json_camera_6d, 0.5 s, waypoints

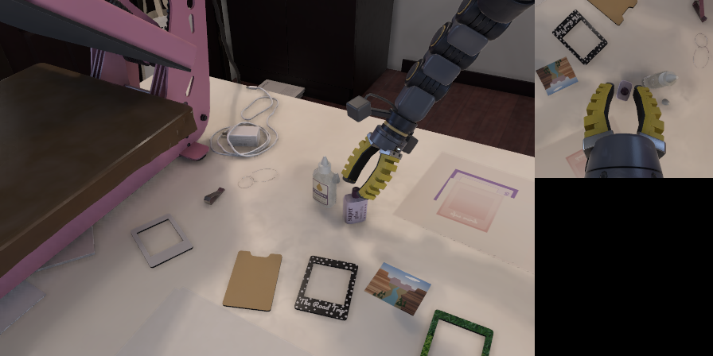R 143 4 703, -47 81 35, -38 -55 74, 30. Camera 536, -7 -77 -63
{"arm": {"position": [0.143, 0.004, 0.703], "rotation": [-0.795, -0.218, -0.566, -0.380, -0.549, 0.745], "gripper": 0.030}}

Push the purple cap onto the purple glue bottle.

{"arm": {"position": [0.138, 0.001, 0.700], "rotation": [-0.870, -0.062, -0.489, -0.377, -0.554, 0.742], "gripper": 0.029}}
